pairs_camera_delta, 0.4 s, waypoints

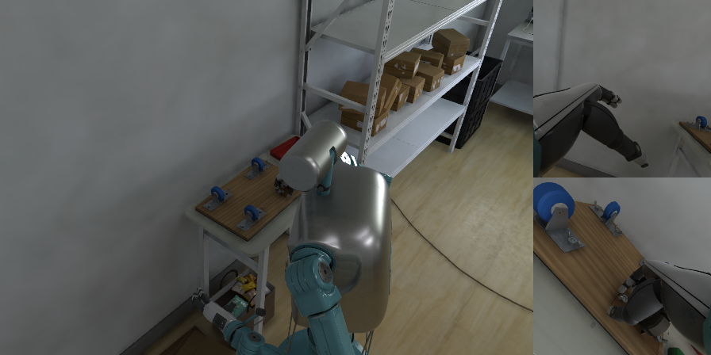R 78 67 1944, 0 78 62, -87 -31 39, 19, tips 16 25 124, 15 73 125, 7 44 69. L -156 374 1374, -12 -19 98, 91 37 18, 96, tips 15 12 123, 21 -106 124, 4 -106 125. Base. Camera 1316, 0 -78 -63

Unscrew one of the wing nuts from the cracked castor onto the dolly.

R: position x=+20 y=+11 z=-16 rotation rx=+0.2 ry=+23.0 rz=+18.6 grip=+9 thumb thumb_x=-1 thumb_y=-7 thumb_z=+0 index index_x=+0 index_y=+3 index_z=+0 middle middle_x=-1 middle_y=+0 middle_z=+5 | L: position x=+0 y=+0 z=+0 | base forward=+0 left=+0 turn_left=+0.0
